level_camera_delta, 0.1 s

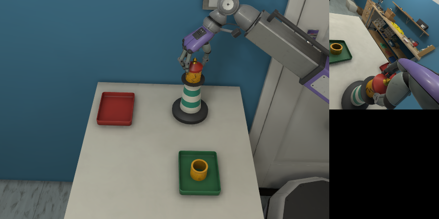R 116 742 944, 0 100 1, -91 1 -43, 50, tips 16 14 122, 24 79 123, 6 79 123, -8 29 70, -17 30 60. Camera 970, 1 71 70, 100 -2 0

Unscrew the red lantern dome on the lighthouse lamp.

R499500500499476501499t499500500i500499500m501500500r500501503l500501503
